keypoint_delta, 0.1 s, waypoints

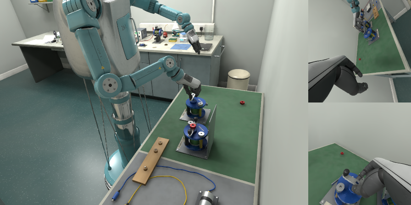R 149 525 875, 13 95 28, 90 0 -43, 7, tips 15 30 124, 16 59 125, 6 45 63. L 238 446 1274, 33 94 8, -25 0 97, 11, tips 16 -28 124, 16 -65 125, 6 -43 74. Base. Camera 656, -5 53 84, 100 9 0

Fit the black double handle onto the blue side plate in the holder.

R500503500506500496493500503t501514496i502486495m500500500 L501499499499501501499501501t500500500i500501500m500500499 B500500500
